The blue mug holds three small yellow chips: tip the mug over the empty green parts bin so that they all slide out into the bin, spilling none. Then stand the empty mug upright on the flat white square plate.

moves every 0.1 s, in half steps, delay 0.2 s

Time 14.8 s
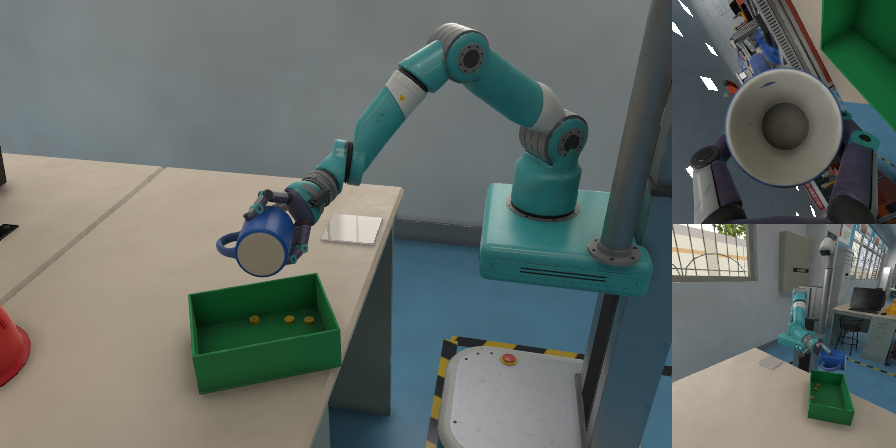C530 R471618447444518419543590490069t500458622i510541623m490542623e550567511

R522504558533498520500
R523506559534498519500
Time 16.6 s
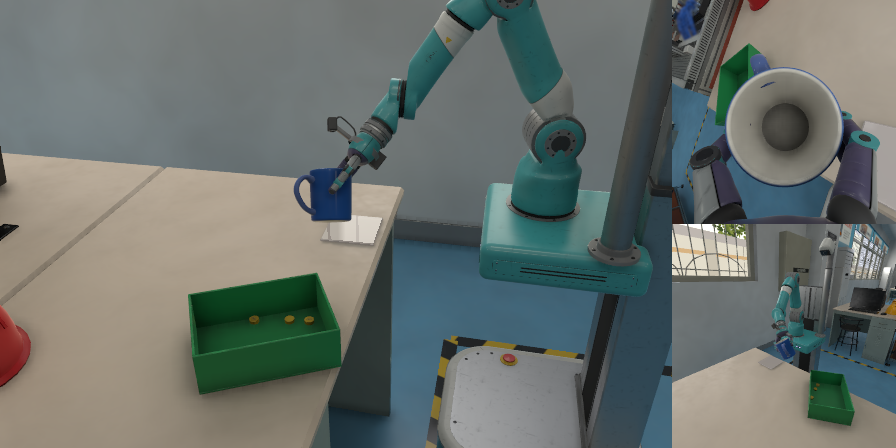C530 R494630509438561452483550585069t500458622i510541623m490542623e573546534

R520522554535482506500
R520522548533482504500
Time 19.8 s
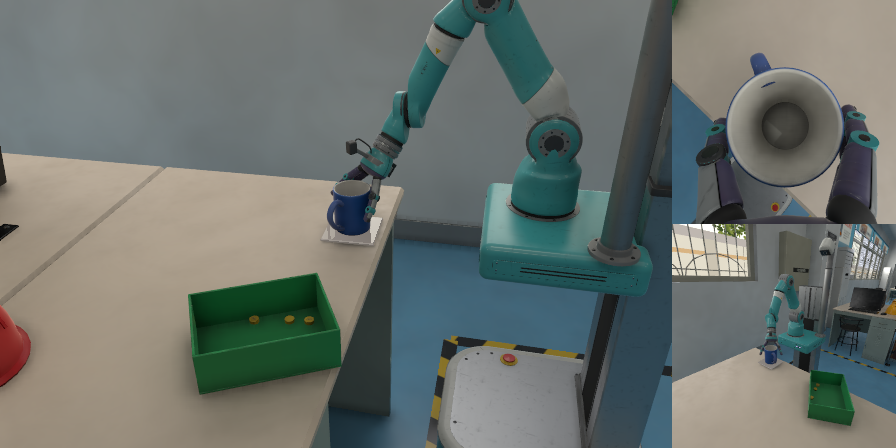C530 R504650535446580472452499588106t500436622i510563623m490563623e568549542

R542434522
R543432523
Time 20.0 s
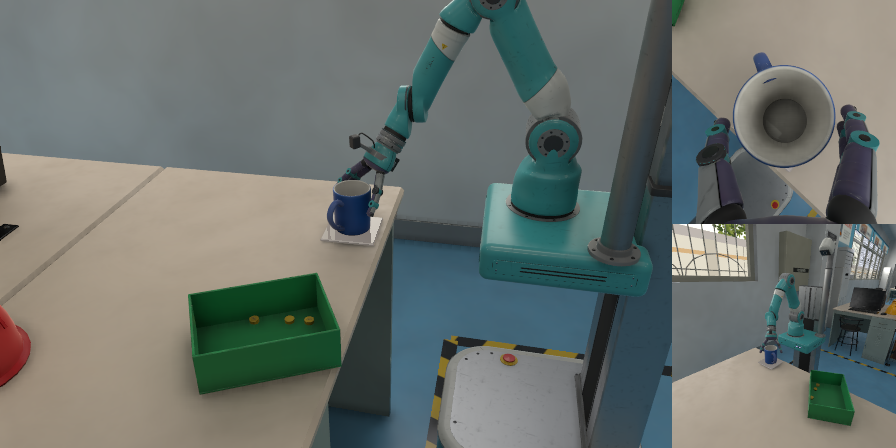C530 R507647536446579472452499588106t500436622i510563623m490563623e573547542

R543430523
R540432521
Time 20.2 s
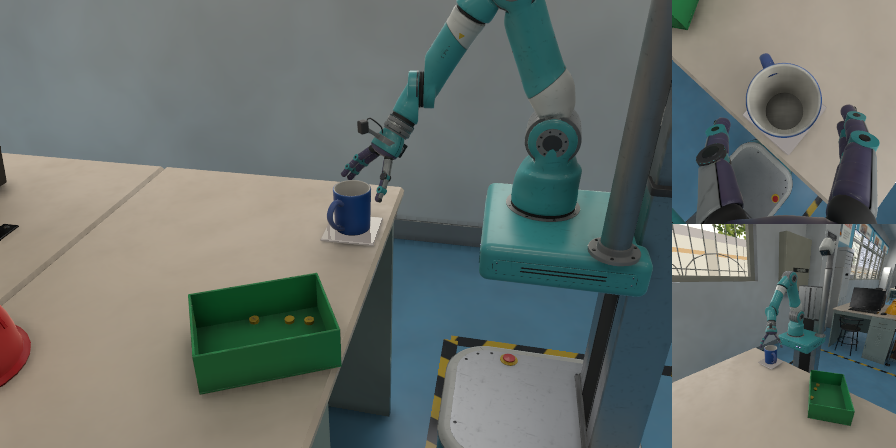C530 R511640538446579472452499588106t500436622i510563623m490563623e581544541

R531448516
R519468511
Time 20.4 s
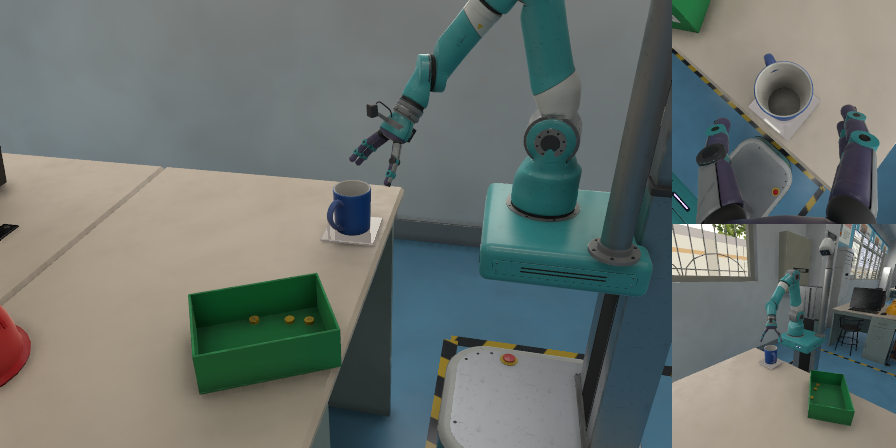C530 R516632541446579472452499588106t500436622i510563623m490563623e590541538

R508484506
hold
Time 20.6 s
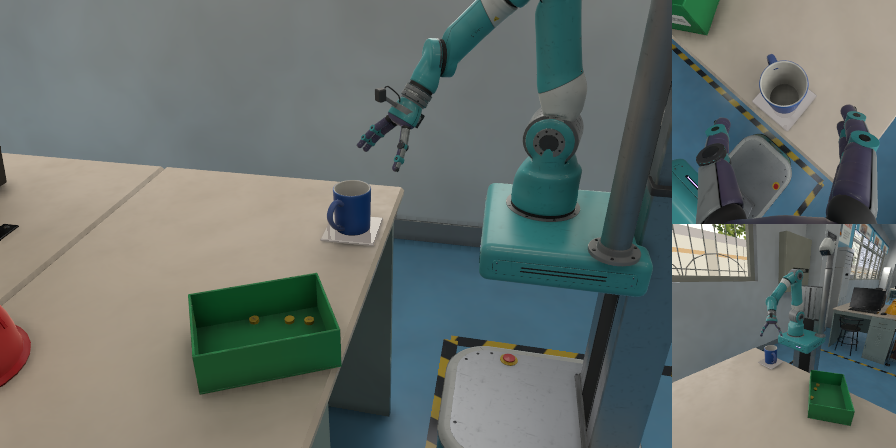C530 R520626543446579472452499588106t500436622i510563623m490563623e596540536

hold
hold
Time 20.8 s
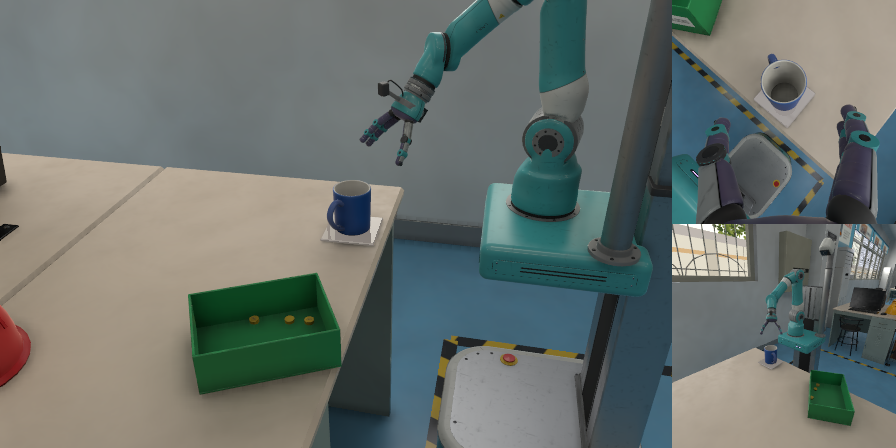C530 R521624544446580472452499588106t500436622i510563623m490563623e598540535

hold
hold
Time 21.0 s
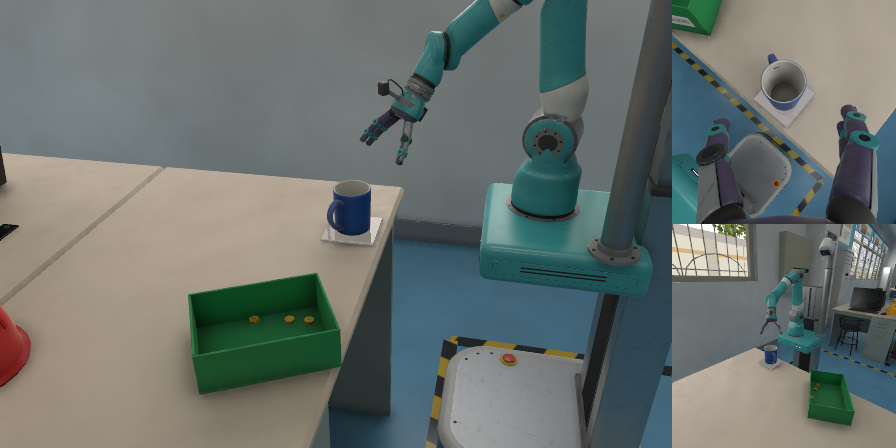C530 R521624544446580472452499588106t500436622i510563623m490563623e598540535

hold
hold
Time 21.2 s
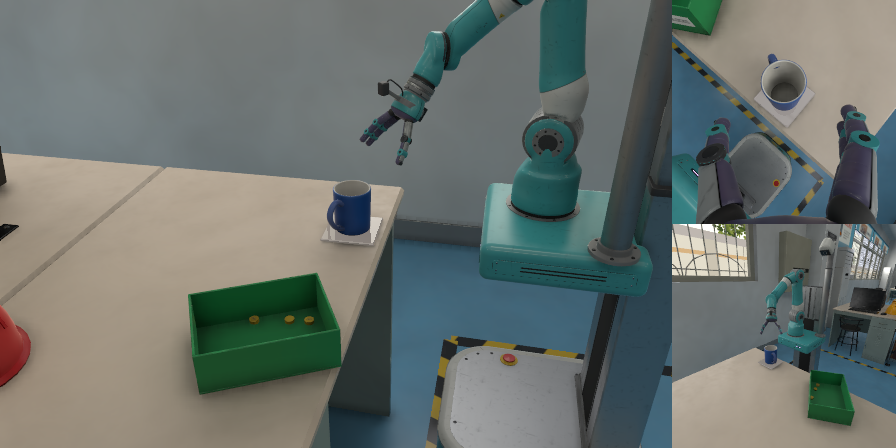C530 R521624544446580472452499588106t500436622i510563623m490563623e598540535

hold
hold
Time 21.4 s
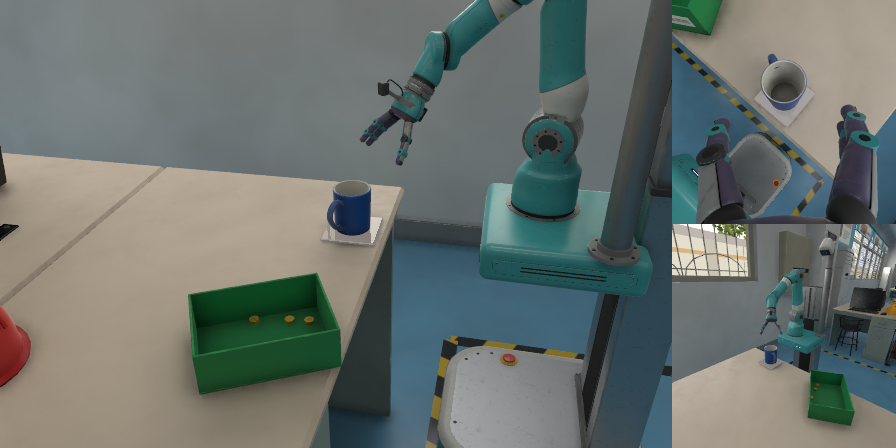C530 R521624544446580472452499588106t500436622i510563623m490563623e598540535

hold
hold
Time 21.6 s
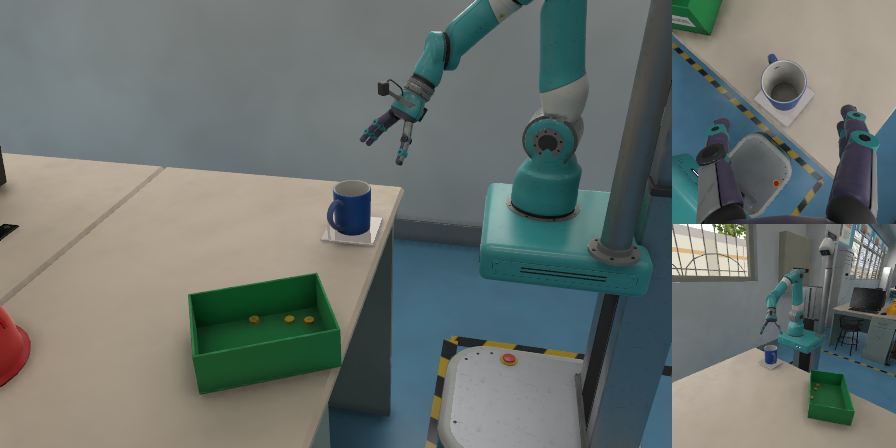C530 R521624544446580472452499588106t500436622i510563623m490563623e598540535

done
